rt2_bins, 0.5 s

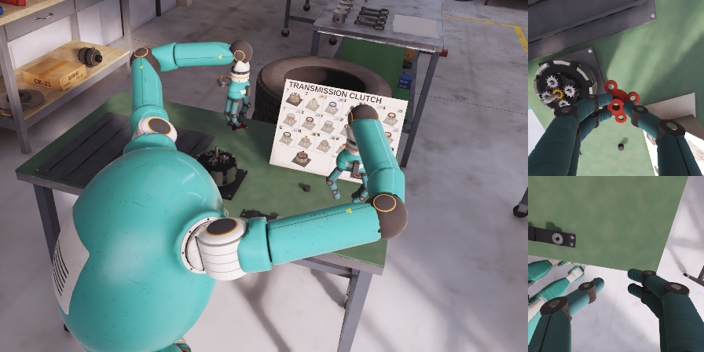R 504 -90 171, 0 0 -100, 85 -53 0, 32, tips 0 -25 145, 12 24 146, -12 24 147. L 411 396 168, 0 -2 -100, 90 45 -1, 13, tips 0 18 145, 12 -13 147, -12 -12 146. Base. Camera -247 -878 945, 43 70 -57, 88 -47 8

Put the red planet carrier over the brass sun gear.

0 128 128 128 128 128 128 190 128 128 128 128 128 128 128 128 128 128 128 128 128 128 128 254 128 128 128 128 128 128 128 128 128 55 92 127
